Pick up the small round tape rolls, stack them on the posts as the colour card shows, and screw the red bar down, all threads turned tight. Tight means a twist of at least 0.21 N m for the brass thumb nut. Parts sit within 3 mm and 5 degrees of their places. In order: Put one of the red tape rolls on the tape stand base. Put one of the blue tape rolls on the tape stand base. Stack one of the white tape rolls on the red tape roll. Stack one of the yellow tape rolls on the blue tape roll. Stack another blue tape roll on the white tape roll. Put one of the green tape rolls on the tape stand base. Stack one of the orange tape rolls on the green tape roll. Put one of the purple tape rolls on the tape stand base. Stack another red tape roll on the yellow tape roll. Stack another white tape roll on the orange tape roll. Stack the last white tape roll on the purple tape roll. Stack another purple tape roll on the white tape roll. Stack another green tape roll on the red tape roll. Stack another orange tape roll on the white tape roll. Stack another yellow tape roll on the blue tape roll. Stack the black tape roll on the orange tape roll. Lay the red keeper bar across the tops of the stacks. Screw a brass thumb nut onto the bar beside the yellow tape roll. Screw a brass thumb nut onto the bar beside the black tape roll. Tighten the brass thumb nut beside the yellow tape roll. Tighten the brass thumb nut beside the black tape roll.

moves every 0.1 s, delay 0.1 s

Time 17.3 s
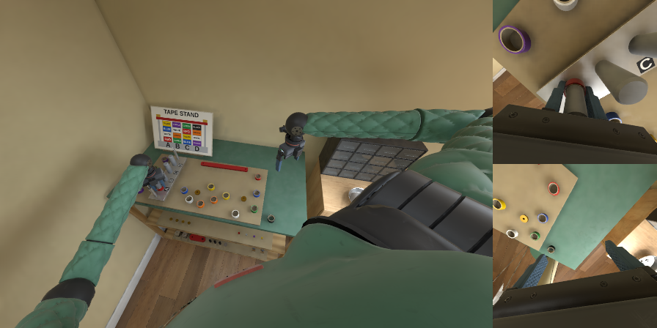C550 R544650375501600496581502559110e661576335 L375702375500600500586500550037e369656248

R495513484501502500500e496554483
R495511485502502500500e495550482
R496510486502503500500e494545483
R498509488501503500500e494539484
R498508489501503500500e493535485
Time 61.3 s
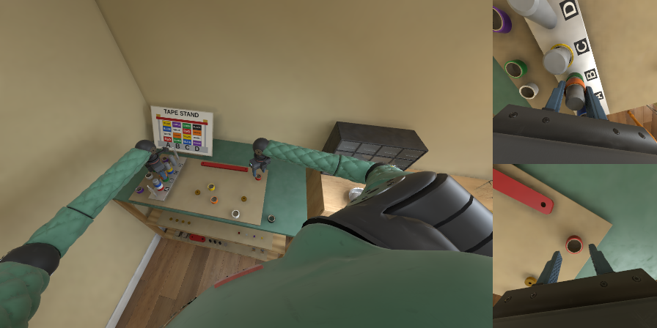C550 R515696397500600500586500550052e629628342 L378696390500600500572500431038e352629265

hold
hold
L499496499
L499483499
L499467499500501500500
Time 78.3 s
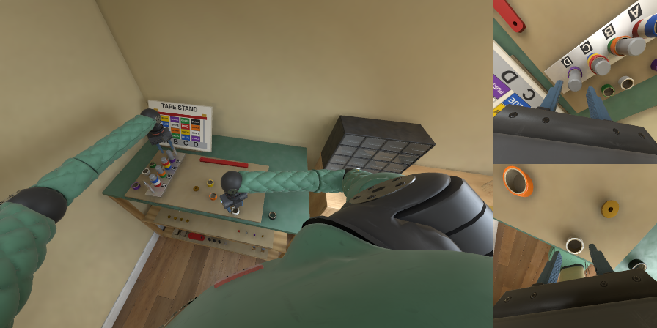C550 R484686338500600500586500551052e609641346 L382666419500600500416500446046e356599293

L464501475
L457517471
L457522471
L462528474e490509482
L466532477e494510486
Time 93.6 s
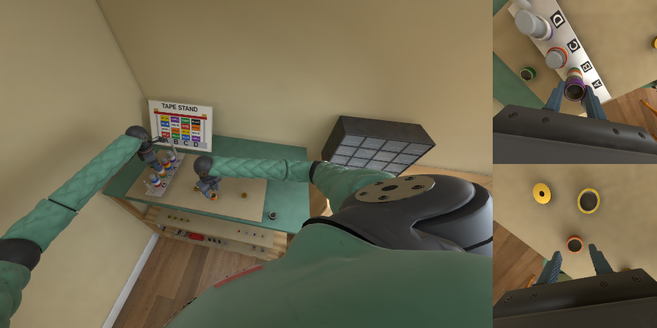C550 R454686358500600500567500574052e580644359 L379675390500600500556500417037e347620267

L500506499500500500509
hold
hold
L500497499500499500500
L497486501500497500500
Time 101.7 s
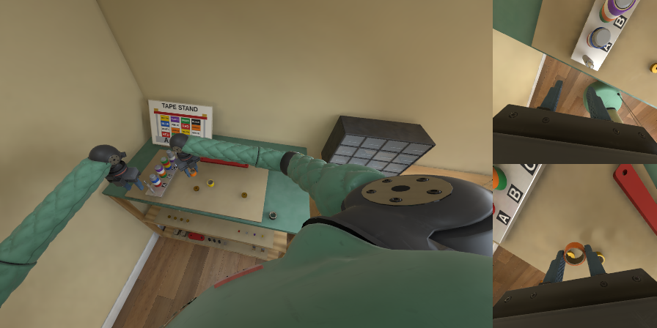C550 R422676387500600500571500571037e543636370 L369668346499600501600500505046e335629221

R459484537500502501500e449480509 L491521452499497500500
R460484536e450479507 L493518458500497500500
R461484536501502501500 L495515465500498500500
R462484535 L496510475
R465485533501501500500 L498505485500499500500
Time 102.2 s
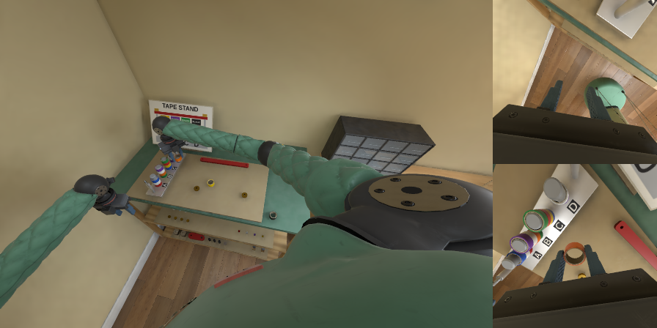C550 R400669406500600499573500568037e519625374 L365679324500600500600500510046e333627201

R468486530501501500500
R475489523501501501500
R482492517501501501500 L502498500
R490494510
R497495504
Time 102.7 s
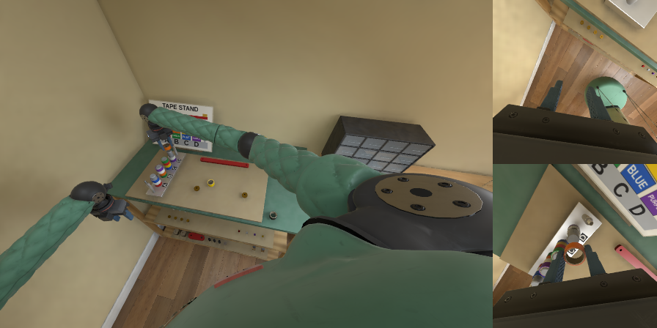C550 R385664419500600500574500567037e504616374 L365680321500600500599500511046e333626198

hold
R502499499
hold
hold
hold
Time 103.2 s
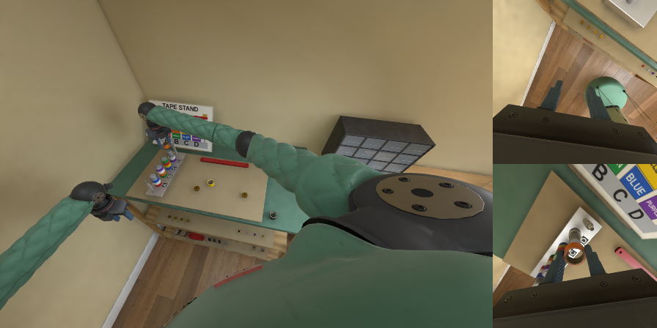C550 R384663420500600500574500567037e503616374 L365680321500600500599500511046e333626199

R502498500 L502499501
hold
hold
hold
R502511499
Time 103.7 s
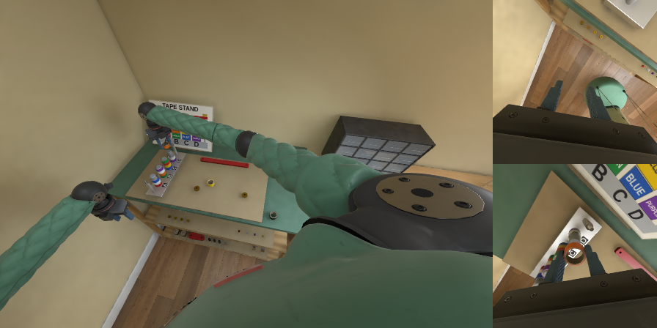C550 R385663420500600500574500567037e503616374 L365680322500600500599500511046e333626199

R502522499
R502523499
R501518499
R501518499
R502521499e488501494
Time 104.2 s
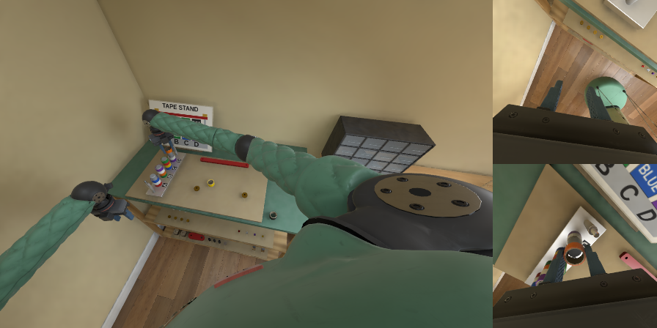C550 R385675420500600500574500567037e503620371 L365680322500600500599500511046e333626199

R502520499
R502516500500500500510
R502509500500500500509
R502502500
hold
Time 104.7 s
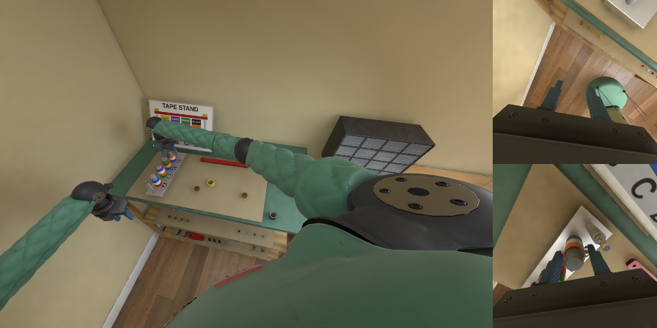C550 R385683420500600500574500567046e502622370 L365680322500600500599500511046e333627199

R501495499
R501481499
R502465499
R505453498
R511451494
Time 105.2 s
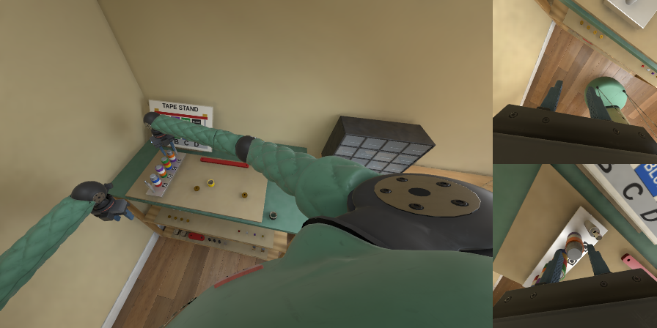C550 R385671420500600500574500567046e504619372 L365680322500600500599500511046e333627199

R527468484e522500509
R542489476e539513506
R551504471e546522501
R551508470e546522497 L504498501
R551510470e545521495 L514500508
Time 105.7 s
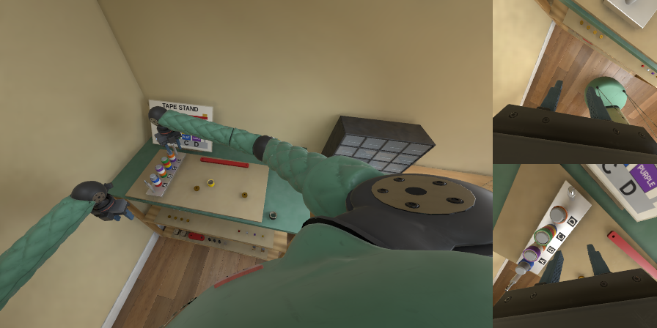C550 R405664408500600501574499567046e527626375 L365680322500600500599500511046e333627199

R550510470499500500506e545519494 L526501517
R549510471e544516493 L537502525e514518539
R550510471e545514492 L544501529499499500506
R551510470e545513491 L547502531
R550510470e545511490 L546502530
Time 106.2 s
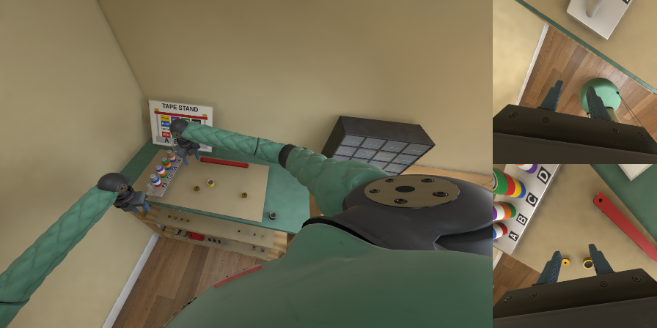C550 R430669393500600501574500567052e554634372 L384682335500600500599500512052e340636217

R549509470e544508489 L546502529
R549509471e544506488 L545501529
R550510470e546504487 L546502531
R549509471 L545502530
R550509470 L546502530
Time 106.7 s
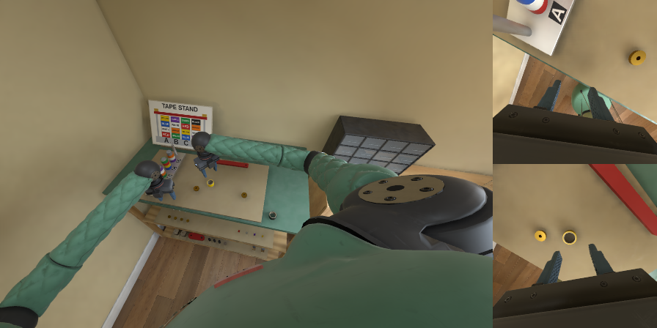C550 R456674378500600501574500567052e581637365 L407683352500600499599500512052e353644239

R548509471 L545502529501499500500
R548509470 L545502529
R547509470 L544502529
R547509470 L544501529
R548508470 L542501528
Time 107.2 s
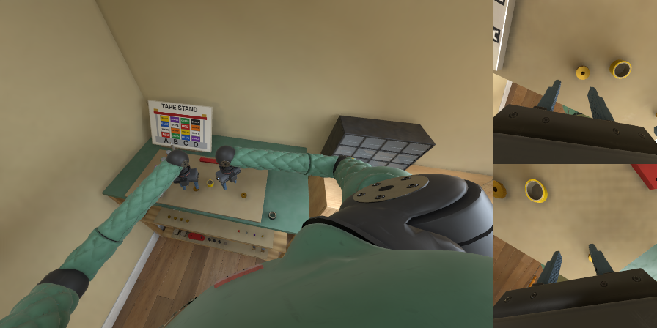C550 R481680363499600500574500567052e607633356 L430685368500600500599500513052e369649259

R548508470 L538501525e529500535
R547508470 L532501520
R546508470e543473485 L523500515
R547508470 L516500511
R548508470 L508499505
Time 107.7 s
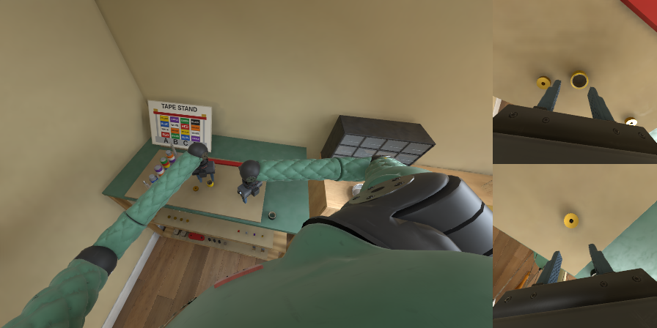C550 R507685347500600500574500567052e632620346 L445686379500600500599500512052e380649272

R545507471 L502499500500499500500
R540506475
R534505479
R527504483
R519503487
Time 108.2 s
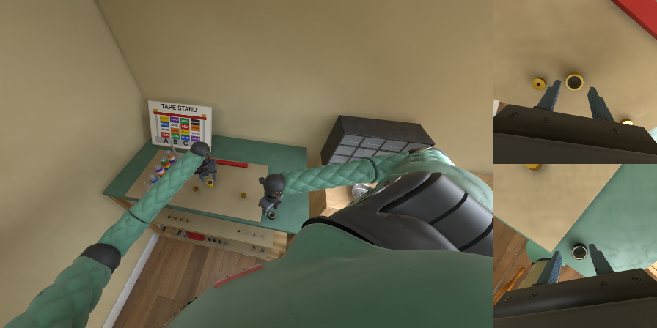C550 R527688336500600500574500567052e648603340 L446686380500600500599500513052e380650273

R510501493
L500498499
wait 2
R500499498
hold
R499499498 L499499498
R498499497 L498499497
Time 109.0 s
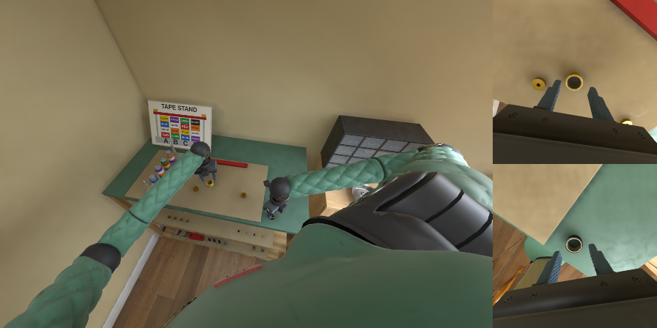C550 R530689334500600500574500567052e650601339 L446686380500600500599500513052e380650273

hold
hold
hold
R500508500 L500507498
R500516500 L501515498
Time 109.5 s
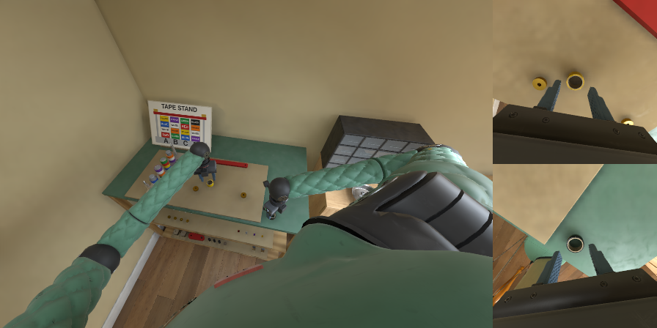C550 R529690334500600500574500567052e650602338 L445687379500600500599500513052e380650272

R500518500500501500500 L501518498
R500515500 L500515499
R500512499 L499512499
R499508498500500500477 L500508498501501500477
R500505499 L500504498
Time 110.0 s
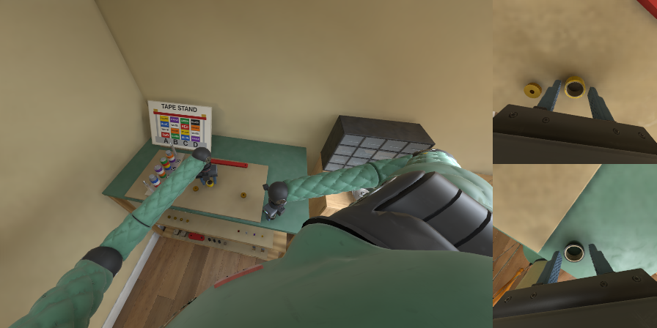C550 R529698334500600500575500566052e649606337 L446695379500600500599500513052e382652270

R500502499 L500501499
hold
hold
hold
R499497499 L499497498
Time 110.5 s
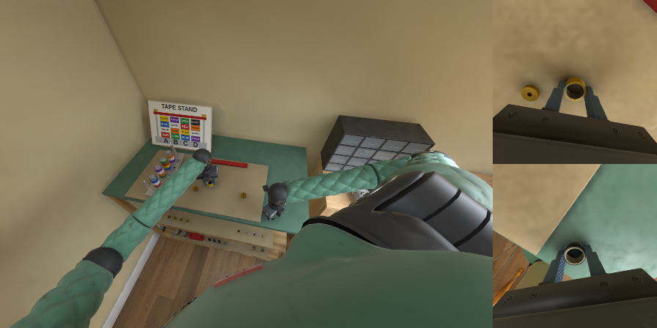C550 R529699334500600500575500566037e649606337 L446696379500600500599500512037e382652270

R499488499 L497489498
R497478500 L494479497500499500500
R487471506 L482471494
R474469513 L468469491500498500500
R463477521 L458473489500498500500e473488491
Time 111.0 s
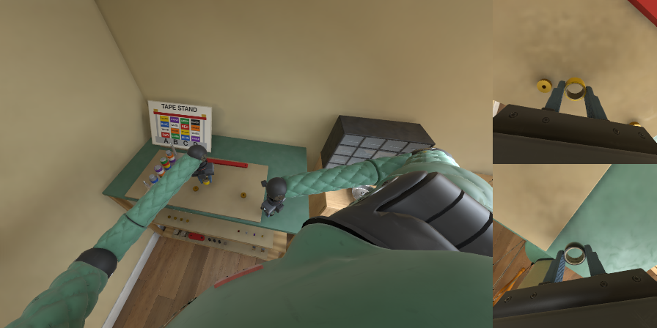C550 R523689337500600500575501566037e646607340 L438686377500600501599500514037e375650268

R456486525 L452476488499497500500e471487488
R453490526 L451479487499497500500e472488485
R452490527 L450479486500497500500e472488483
R455491526e454529520 L452480486500497500500
R454491526501500500500e452525521 L451478486500497500500
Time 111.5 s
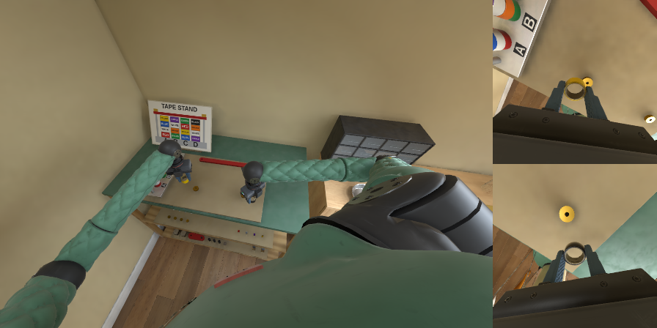C550 R500683352500600499575500566037e625625349 L413674370500600500598500520037e360643258

R454491526 L452479487500498500500e469477486
R453491526 L452479487500498500500e464470487
R454491526 L458481488500498500500e472476488
R453490526 L464484489500498500500e482485489
R453490527 L473488492500498500500
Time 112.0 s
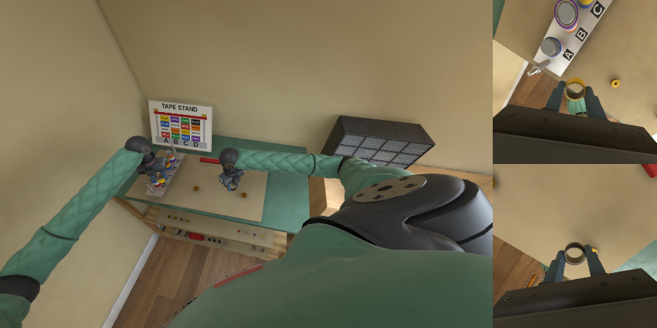C550 R476679366500600499575500566037e601635358 L390665364500600500597500523037e345632248

R453491527 L481491494
R453491527 L490494496
R455490526
R454490526
R454491526
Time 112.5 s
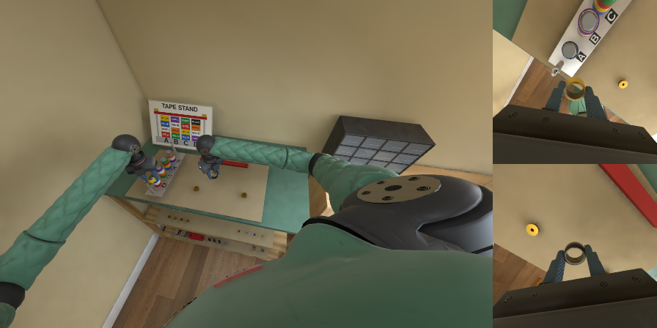C550 R451675381500600499575500566037e575638366 L386663363500600500597500524037e343630246

R453490526
R455490526
R454490527
R455490526
R453490527e445485510
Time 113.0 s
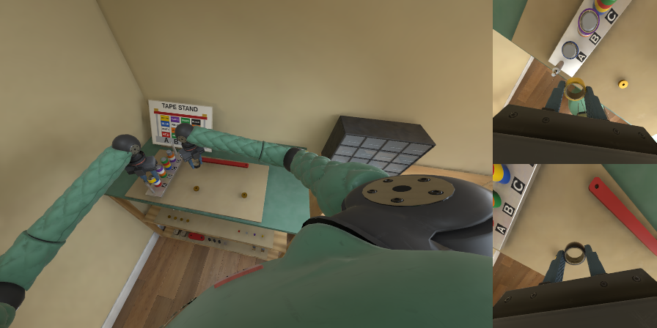C550 R426671395501600499575500566037e549635371 L386663363500600500597500524037e343630245

R454491527e446483509
R455490527
R456491526
R456490526
R458491525
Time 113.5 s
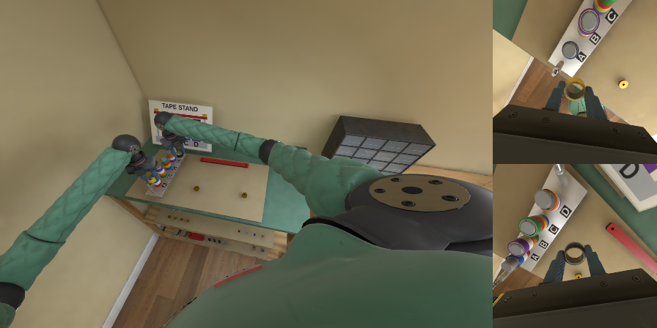C550 R401667409501600499575500566037e522626374 L386663362500600500597500524037e344630245

R462491523
R469493519
R477494515
R484495511
R492497506
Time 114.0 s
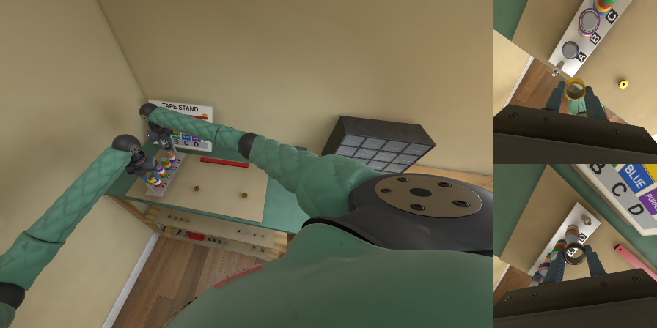C550 R385664419501600500575500566037e504617373 L387663362500600500597500524037e344630245

hold
hold
hold
R501498499
hold
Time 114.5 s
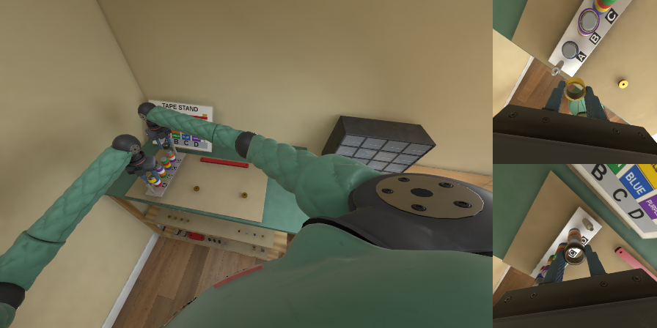C550 R384664419500600500575500566037e503617373 L386663362500600500597500524037e344630245

R501497500 L501499500
R502497501 L502499501
hold
hold
hold
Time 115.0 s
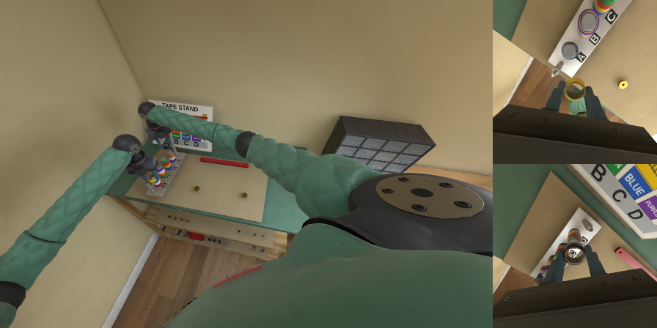C550 R384663420500600500575500566037e503616373 L387663363500600500597500524037e344631246

R501508498 L497498505500495500500
R501517497 L492498512500491500500
R502519498 L488498518500489500500
R502515500e490499496 L486499519500488501500
R502514500 L487498517500488501500
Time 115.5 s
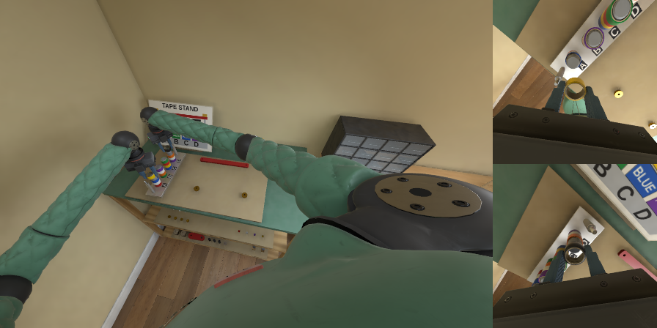C550 R384671419500600500575500566037e503619371 L381663369500600500592500539037e346631250

R502512499 L490497514500490501500
R501511498 L493497511501492500500
R501511499500500500510 L495498508501494500500
R502506500500500500509
R502502500
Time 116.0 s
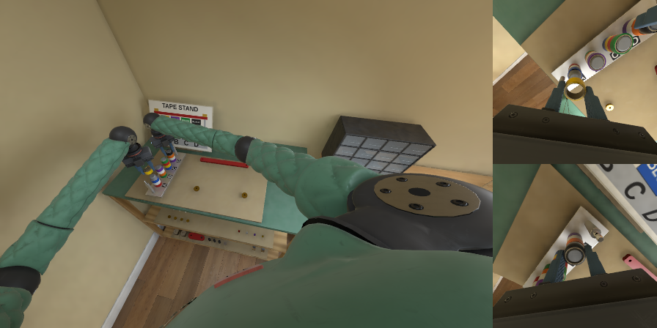C550 R384678419500600500575500566042e502620370 L377663375500600500586500551037e348630253

hold
R502495499
R507483499500499500500 L501499500
R514472499500497500500
R531479498500494500500
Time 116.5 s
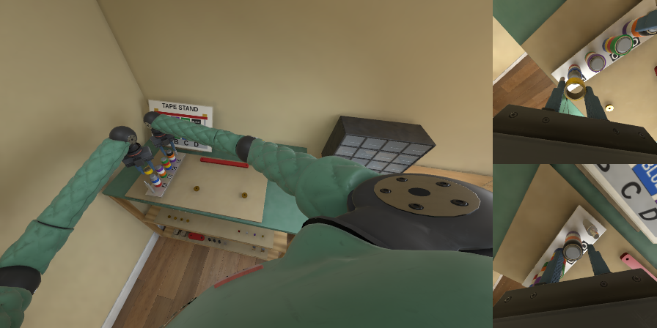C550 R387672419500600500573500568047e506620372 L377663375500600500586500551037e348630253

R548493497500491500497
R558504497500489500500e550511509
R557508496499489500500e549509507
R556510496499489500500e547508504
R556511496499488500500e548507502
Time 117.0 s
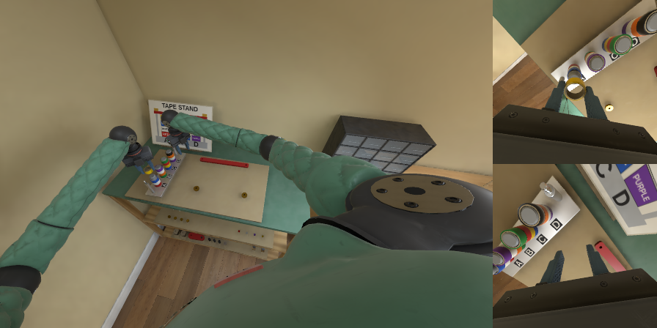C550 R414673417500600500560500580044e534625376 L377663375500600500586500550037e347630253

R556510496499488500500
R556510496500489500500
R556509496500489500500 L501498499
R557509496499489499500
R555509496499489499500
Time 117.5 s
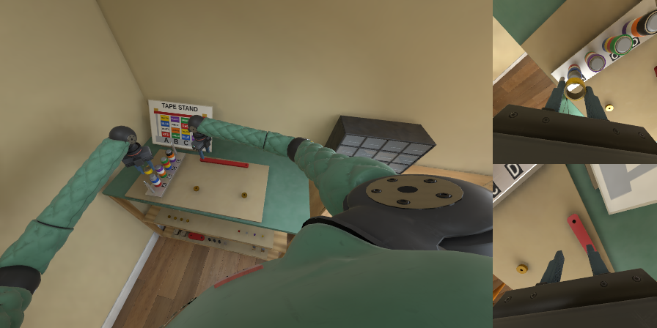C550 R443678416500600500541500591044e563626376 L377663375500600500586500550037e347630253

R555510496500489500500
R554509496500489500500
R554508496500489500500e544490494
R548508496499491500500
R540506497499492500500
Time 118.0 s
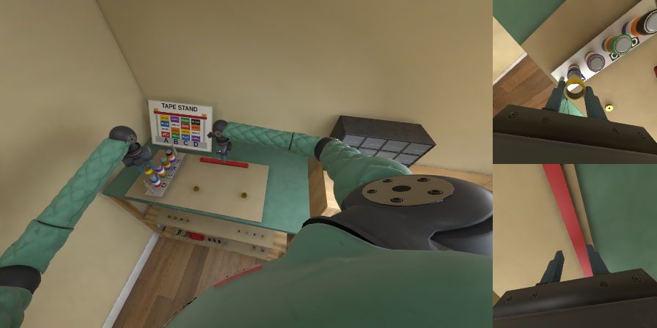C550 R471684415500600500523500597044e590622372 L376663375500600500586500551037e347630253

R530504497500494499500
R521502498500496499500
R511501498500498500500
R504499499500499500500
hold
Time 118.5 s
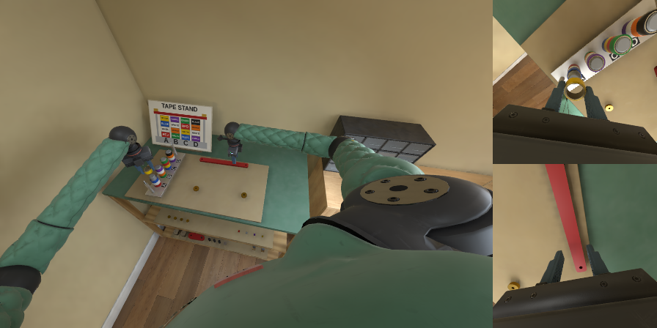C550 R480686415500600500516500599044e599620370 L376663375500600500586500551037e347630254

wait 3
R499499498 L499498498
hold
hold
R499498498
hold
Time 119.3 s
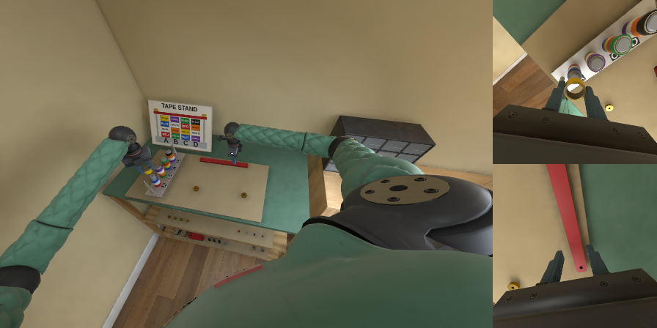C550 R480686415500600500516500599044e599620370 L376663375500600500586500551037e347630253

hold
R488502501 L500508497
R475505504 L500517497
R465508506 L499521497
R463508507 L499517499
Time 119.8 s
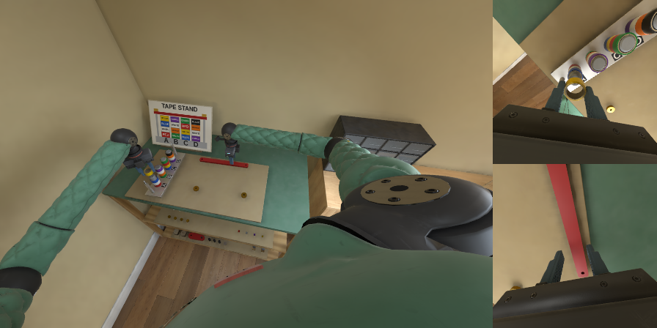C550 R473688416500600499516500599044e589623372 L376668375500600500586500551037e347632252

R471510504 L499514499
R481513502 L500512498
R491513500 L501512498
R497511499 L501511498
R500506499 L500506499
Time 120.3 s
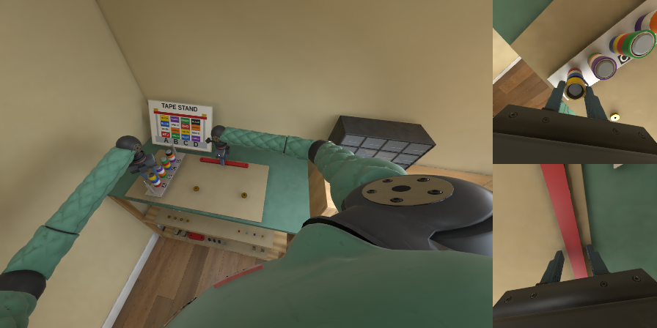C550 R462695418500600500516500599044e580627372 L376676374500600500586500550037e350635251

L500501499
R500499499
hold
R500498499500501500474 L499499499500500500510
L499499499500500500509
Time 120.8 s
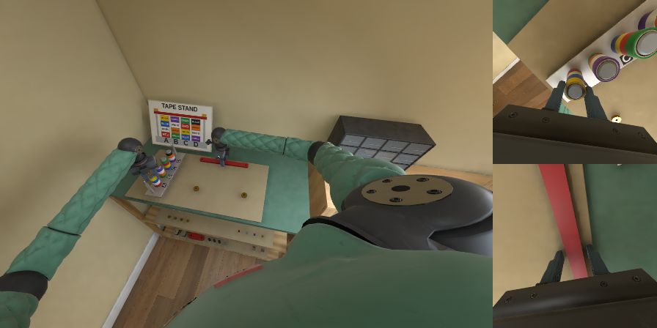C550 R462696418500600500516500599044e580628372 L376677374500600500586500550037e349635251

hold
hold
hold
hold
L500495498
L500481498e497492508
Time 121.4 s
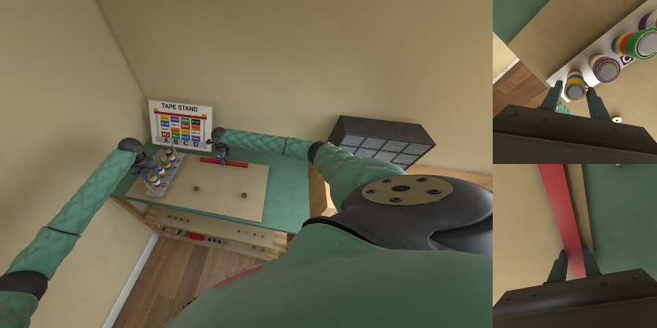C550 R462696418500600500517500599028e580628372 L376677374500600500586500550046e349635251

R500497499 L502467495e494488508
R498488498 L508464482
R494477497501503500500 L515472466
R484470494501509500500 L520487454
R473469492500514500500e471500507 L522502449e489501470
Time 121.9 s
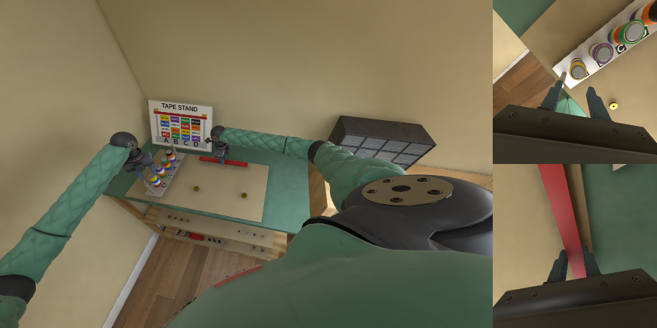C550 R460691417500600500520500598028e578627373 L380664365500600501586500551046e344633243

R466475491500517500500e464503506 L521515449e485496468
R463480491500519500500e461506504 L521520450e489500467
R464485490500519500500e460508501 L521523452
R465483491500519500500e460507501 L522522452
R466483491500519500500e460506500 L520519457
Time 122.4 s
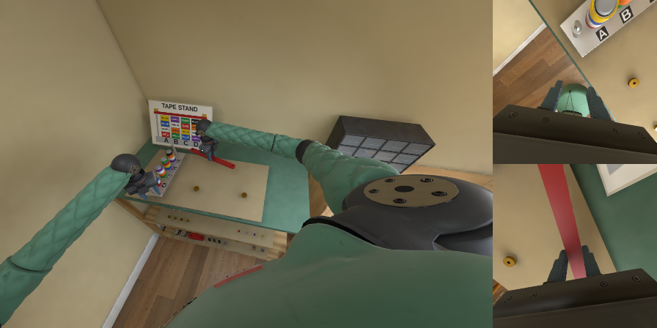C550 R443680413500600500551500586028e562629375 L392673340500600501586500550046e340635224

R466484491500519500500e459506499 L517516463
R465484491500519500500e459504498 L513511472
R465484490501519500500 L510508481
R465483491501519500500 L506504490
R465484491500519501500 L502501496
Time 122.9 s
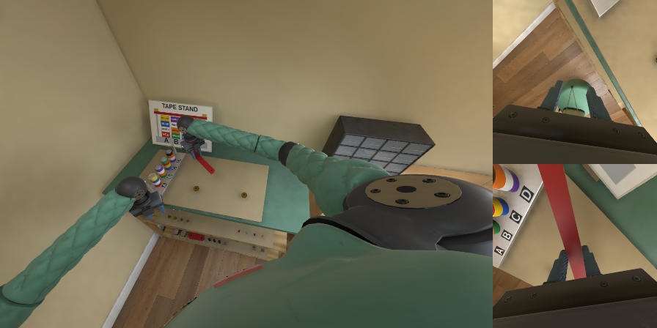C550 R424672409500600500578500563028e543631374 L400680325500600500586500550046e340637214

R466484491500519501500
R466484490500519500500
R467484491500519500500
R467485491500519500500
R466487491501519500500
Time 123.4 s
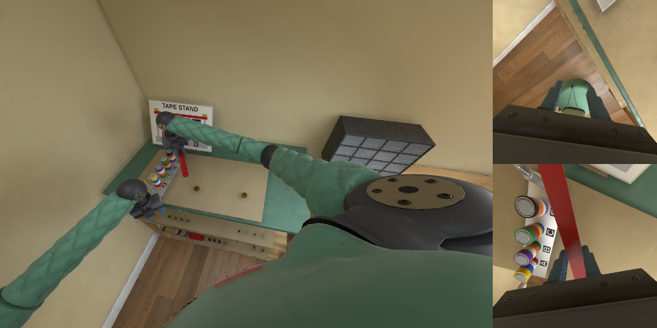C550 R405664404500600499595500531028e523632370 L400680325500600500586500550046e341637214

R467488491501518501500
R467490491500518501500e460494491
R468492491500518500500e460492491
R470493492501517500500
R476495493501514500500
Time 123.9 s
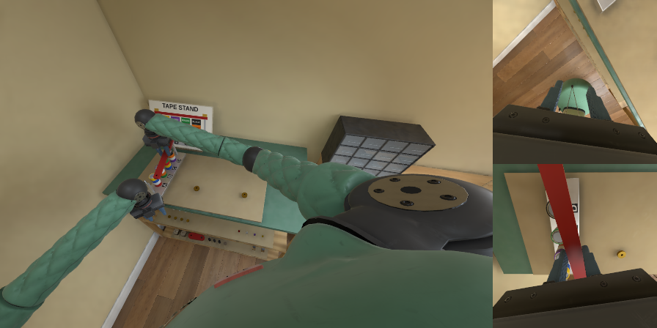C550 R387660399501600500600499497028e505631365 L400680325500600500586500550046e341637214

R484502495500510501500
R491508497500505501500
R498507499500502500500
R500500499
hold
